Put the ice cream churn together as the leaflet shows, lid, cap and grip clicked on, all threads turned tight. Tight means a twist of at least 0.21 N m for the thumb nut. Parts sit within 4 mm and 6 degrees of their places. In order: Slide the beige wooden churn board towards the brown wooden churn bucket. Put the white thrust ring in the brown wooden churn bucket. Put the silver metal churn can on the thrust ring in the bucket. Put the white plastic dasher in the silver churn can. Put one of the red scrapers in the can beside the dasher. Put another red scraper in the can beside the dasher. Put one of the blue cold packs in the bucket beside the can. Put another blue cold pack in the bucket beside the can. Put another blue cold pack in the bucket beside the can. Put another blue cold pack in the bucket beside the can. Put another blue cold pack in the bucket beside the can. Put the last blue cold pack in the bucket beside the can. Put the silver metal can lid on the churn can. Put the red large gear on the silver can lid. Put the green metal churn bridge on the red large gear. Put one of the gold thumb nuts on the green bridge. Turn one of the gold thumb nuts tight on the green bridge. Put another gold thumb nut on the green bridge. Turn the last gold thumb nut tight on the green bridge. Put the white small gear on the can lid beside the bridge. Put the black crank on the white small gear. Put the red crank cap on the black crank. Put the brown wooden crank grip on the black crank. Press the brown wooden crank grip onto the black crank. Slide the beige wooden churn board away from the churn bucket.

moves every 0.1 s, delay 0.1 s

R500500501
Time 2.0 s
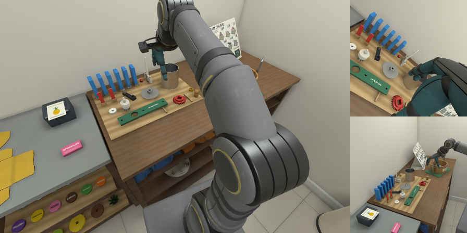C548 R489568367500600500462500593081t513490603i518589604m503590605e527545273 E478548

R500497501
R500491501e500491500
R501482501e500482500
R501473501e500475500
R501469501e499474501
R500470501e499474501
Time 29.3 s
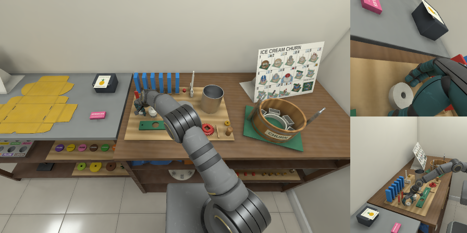C552 R453668391500600500435500576054t512506604i518572605m503573605e507586312 E500552

hold
Rt500504500i500497500m500497500
Rt500509500i500491500m500492500
Rt500513500i500488500m500488500
Rt500502500i500499500m500499500
Rt501507499i500496499m500498499
Rt501512498i500493499m500498499
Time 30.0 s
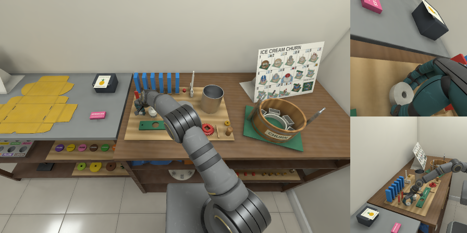C552 R453668391500600500435500576037t512515604i518564605m504564605e507586312 E500552

R501498500t501518496i500488498m500494499
R501494500
R501489500t501516497i499488498m500494499
R501485500i499487498m500493499
R501484500t502517496
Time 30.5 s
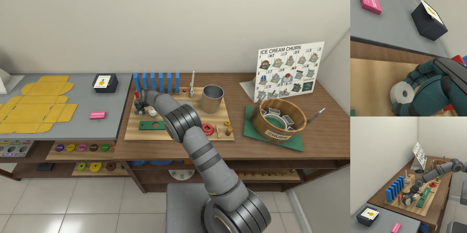C552 R453667391500600500435500576033t512518604i518563605m503564605e507585312 E500552

R501488500
Rt502518495
hold
hold
R501488500e496495495
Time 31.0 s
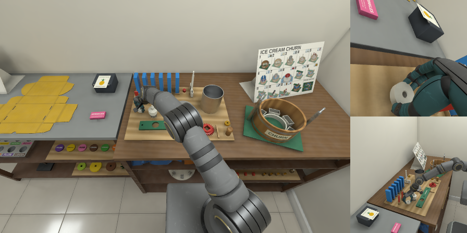C552 R453663391500600500435500576033t513518604i518563605m503563605e507583311 E500552

R501475499e497489492
R500457499
R502446499
R508439498500501500500
R518441496500503499500
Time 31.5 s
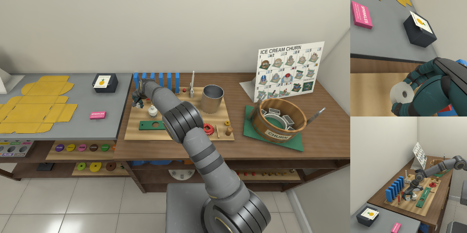C552 R453653391500600500435500576033t513518604i518563605m503563605e507578307 E500552

R534456492500505499500
R549474488500507500500
R559489485500509500500
R563496484500510500500
R564499484500510500500
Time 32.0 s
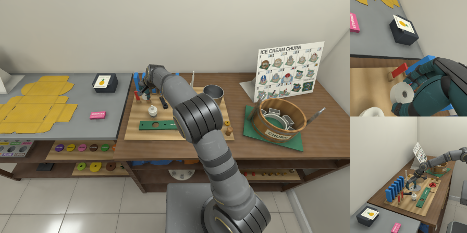C552 R468634387500600501441499581033t513518604i518563606m503563605e515563299 E500552

R565500484500510500500
R565500484500510499500
R565500484500510499500
R565500485500509499500
R565500485499509500500
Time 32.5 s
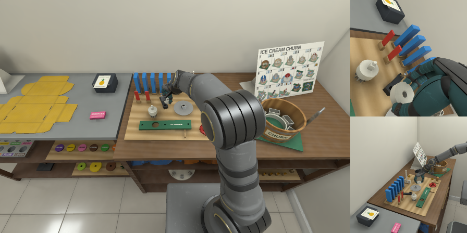C552 R495633380500600502454499589033t513518604i518563606m503563605e527552290 E500552

R565500485499509500500
R564500485500510500500
R564500484500510499500
R564500484500510499500
R564500484500510500500
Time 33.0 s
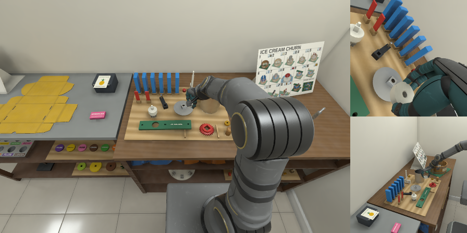C552 R520633375500600502465498594033t513518604i518563606m503563605e537547282 E500552

R564500485500510500500
R564500485500510500500
R564500485499510499500
R564500484500510500500t501517496i499487497m501494498
R564500484500509500500
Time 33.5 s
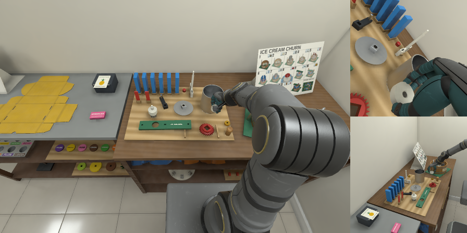C552 R551633367501600502481498598033t513518604i518563606m503563605e543545276 E500552

R564500484500510500500
R564500485500510499500
R563500485500510500500
R564500485500510500500
R564500485500510500500e509505515
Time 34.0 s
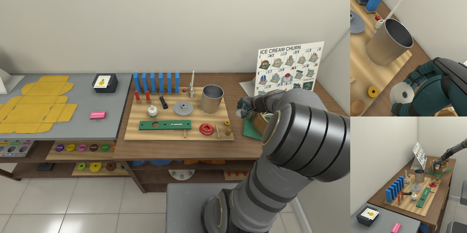C552 R576633361501600502495498600033t513517604i517562605m504563605e547546277 E500552

R564500485500510499500
R563500486500509499500
R564501488500509499500
R563503498500508500500
R560506512500507500500
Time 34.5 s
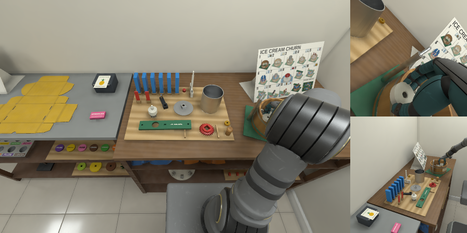C552 R603633354501600502509498600033t513517604i517562605m504563605e552549284 E500552

R553510528
R546512538
R534513536
R523512528
R511508516
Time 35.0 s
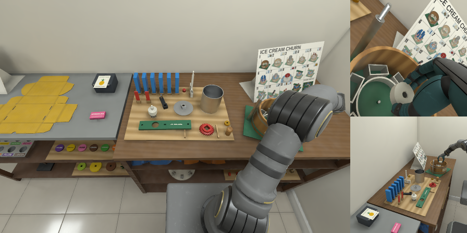C552 R629637364501600501516499599033t513517604i517562605m504563605e564562300 E500552

hold
hold
R500500501501500499500
hold
R500500500
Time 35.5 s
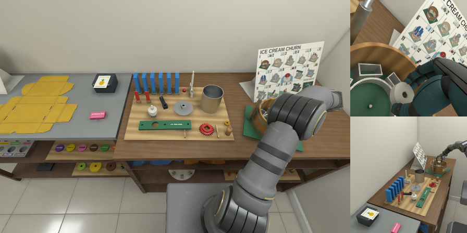C552 R632639368501600502516498599033t513517604i517562605m504563605e567566303 E500552

hold
hold
R499502501
R498506501499500501500
R497513502
R497519502499500501500
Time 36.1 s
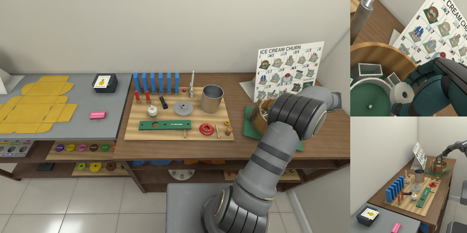C552 R631640368502600502516497599033t513517604i517562605m504563605e567566303 E500552

R498524501
R498526500
R499526500
R500527500
R500526500e505512508
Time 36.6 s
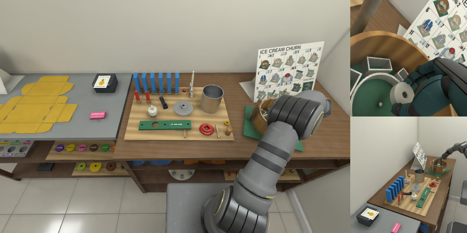C552 R630650368501600501516498599033t513517604i517562605m504563605e569569305 E500552

R500526500e505512507
R500522500
R500517500
R500510500
hold
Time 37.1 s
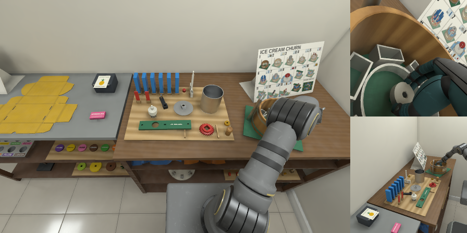C552 R630661368501600502516498599033t513517604i517562605m504563605e571573307 E500552

hold
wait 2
R500502500
R500504501500500501500
R500505501
R500505501
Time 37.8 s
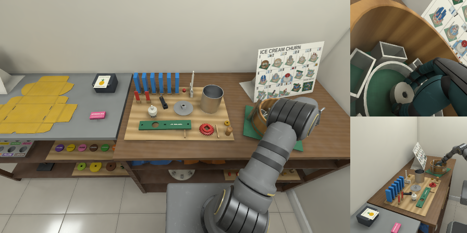C552 R630662368500600502516498599033t513517604i517562605m504563605e572574307 E500552

R500505500
R500506500
R500505500
R500505501
R500504500
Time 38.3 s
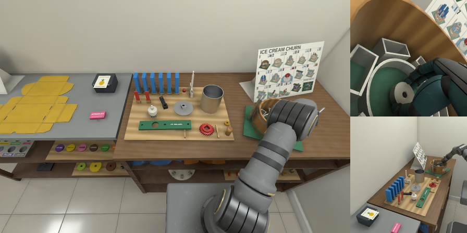C552 R630665368500600502516498599033t513517604i517562605m504563605e573576308 E500552

R500505500
R500506500
R500506500
hold
hold
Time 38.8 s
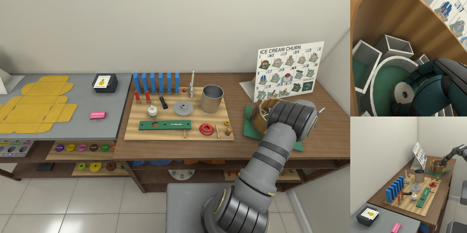C552 R630667368500600502516499599033t513517604i517562605m504563605e574577308 E500552

hold
Rt500509499i500494499m500497499
Rt500499500i500499500m500499500
Ri500501500m500501500
Rt500499500i500502500m500502500
Rt500499500i500502500m500503500
Rt500497500i500503500m500503500
Rt500491500i500507500m500507500
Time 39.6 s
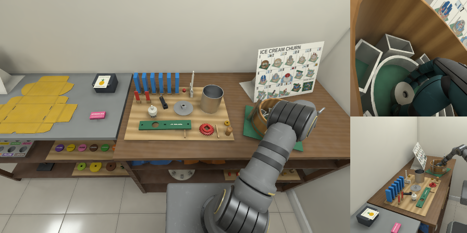C552 R630667368500600502516499599038t512515604i518565605m503566605e574577308 E500552

Rt500489500i500506500m500505500
Rt500489500
Ri500501500
hold
Rt501497500
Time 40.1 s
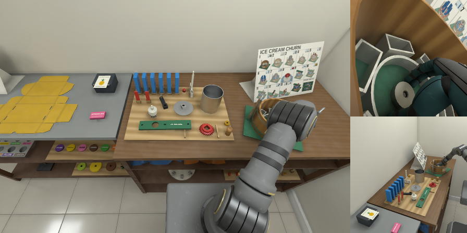C552 R630667368500600501516499599054t512504604i518571605m503571605e574577308 E500552

R500496500t501499500
R500488500
R500476500t500502500
R500464500t500503500
R499456501t500504500
R499452501
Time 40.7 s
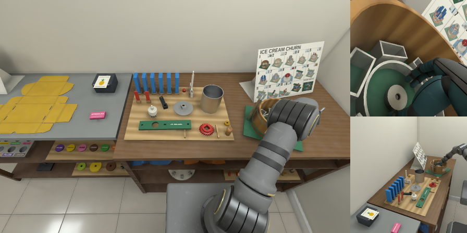C552 R631661368500600502516498599054t513505604i518571605m503571605e572574307 E500552

R498451501
R495449502
R487448506
R478448510
R469449513e472480492
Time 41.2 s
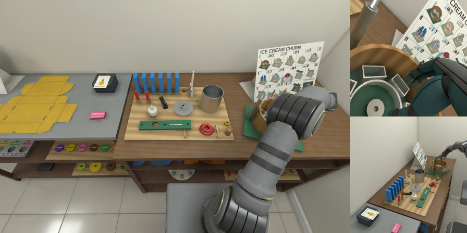C552 R629639369500600502516498599051t513507604i518571605m503571605e566565303 E500552

R464450515
R460451517
R458453518
R454460520
R449470521
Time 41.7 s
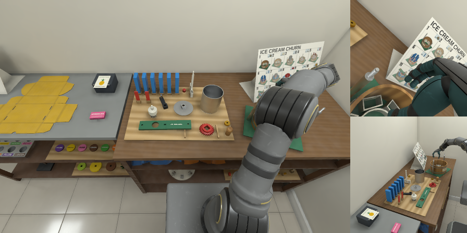C552 R613618376500600502516498599051t513507604i518571605m503571605e554557298 E500552

R444481524499500500500
R441490525
R440497526
R440502525
R441509525e476503505
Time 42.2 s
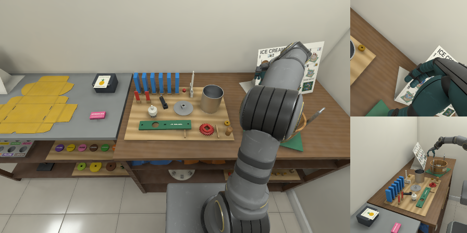C552 R589609386500600501516499599051t513507604i518571605m503571605e544553295 E500552

R443517524
R446527523
R450533521499500500500
R452538520
R453539520
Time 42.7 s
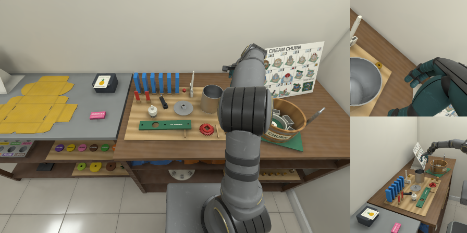C552 R567616395500600501516499599051t513507604i518571605m503571605e534556298 E500552

R461537516
R476530510
R491521504
hold
hold
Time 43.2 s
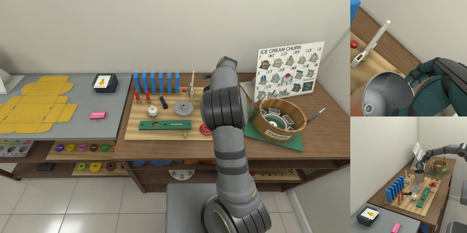C552 R551631401500600500517500599051t513507604i518571605m503571605e528561304 E500552

hold
hold
R501509499t499502500
R501518499t500510500i500494500m500497500
R501524499t500503500i500498500m500498500
R501523500t500508500i500495500m500497500
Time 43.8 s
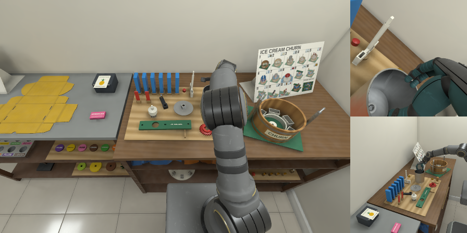C552 R550635401500600500516500599048t513510604i518570605m503570605e528562305 E500552

R501522500t500498500i500501500m500499500
R501521500i500501500
R500520500i500501500
R500518500
R500513499
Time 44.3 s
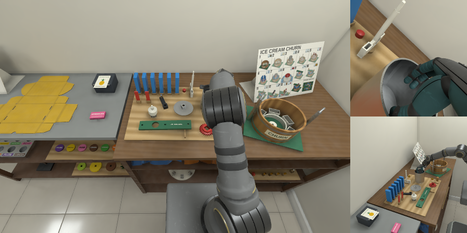C552 R551645401500600500516500599044t513512604i518568606m503568605e529564307 E500552

Rt500499500
hold
hold
hold
Rt498487500m500514500
Rt497486500m500519500
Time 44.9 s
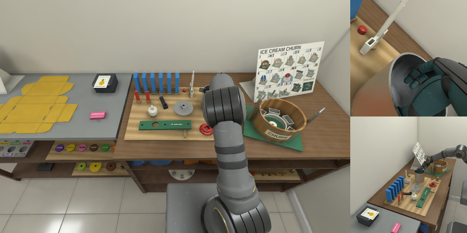C552 R550648401500600500516500599045t513511604i518568606m503568605e529565308 E500552

Rt497486500m500519500
Rt497488499m500516498
Rt498487497m500519496
Rt498480493m500519495
R501499501t498473489m500519494
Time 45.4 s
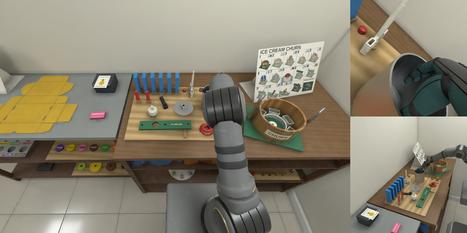C552 R550648401500600500516500599064t509501606i518568606m504587606e529565308 E500552

Rt499471488m500519494
Rt501473489
Rt506472489m499519494
R501499499500500501500
hold
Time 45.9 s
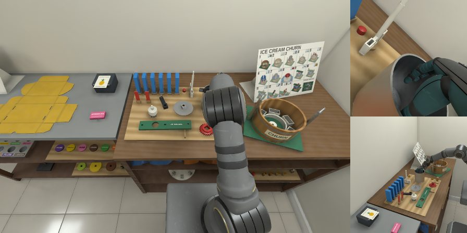C552 R550648401500600500516500599066t507499605i518568606m504588608e529565308 E500552

hold
hold
R500494500
R500489500
R500484500e493497496
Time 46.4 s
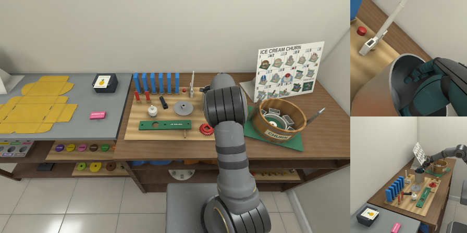C552 R550648401499600501516499599067t508499605i518568606m504587608e530565308 E500552

R501483499
R501486500
hold
hold
hold
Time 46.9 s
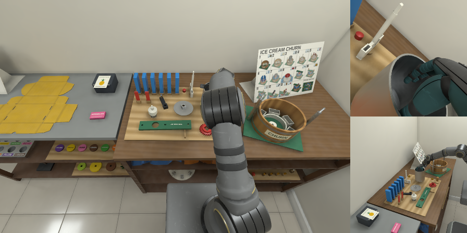C552 R550643401499600500516500599067t509498605i518568606m504586608e528564307 E500552

hold
R505488497500501500500
R510476495500502500500
R518458492500503500500
R523447490500504499500
R527439489500505499500
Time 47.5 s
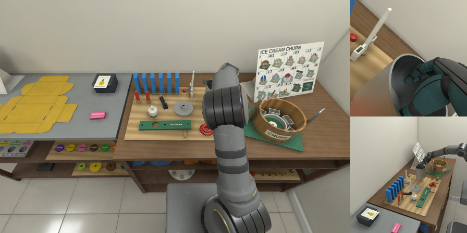C552 R554634400499600500519500598067t509498605i518568606m504586608e529562304 E500552

R527437488500505500500
R528437488500505500500
R528437488500505500500
R529438488500506499500
R531440487500506500500
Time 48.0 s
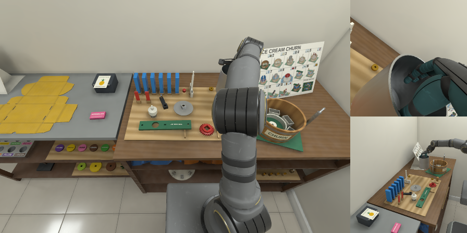C552 R565611395500600500525500597067t509498605i518568606m504586608e532555297 E500552

R538448484501507500500
R547459481501509500500e512497497
R555475477501510499500e512499498
R560488475500511499500e513500500
R562496474500512499500e515500501
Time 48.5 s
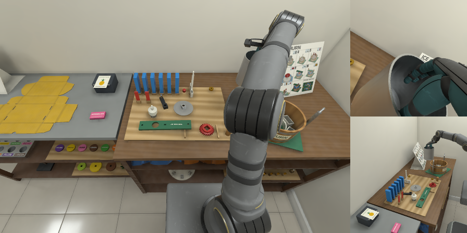C552 R585590387500600501538499592067t509498605i518568606m504586608e537553294 E500552

R563498473500512500500e517501502
R563499473501512500500e518503504
R563499473501512499500
R562500474501512499500
R559505475500511499500
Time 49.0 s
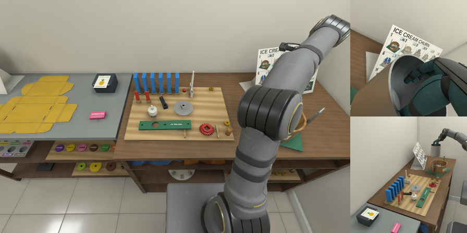C552 R612589375501600502554498584067t509498605i518568606m504586608e544554296 E500552

R549522479500509500500
R535541485500507499500
R519556492
R507561497
R501553499
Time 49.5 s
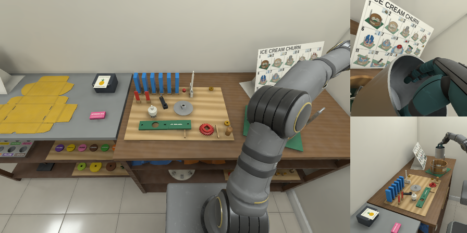C552 R629604368502600502563497578067t509498605i518568606m504586608e551556299 E500552

R499540499500500500500
R499522500
hold
R500501500
hold
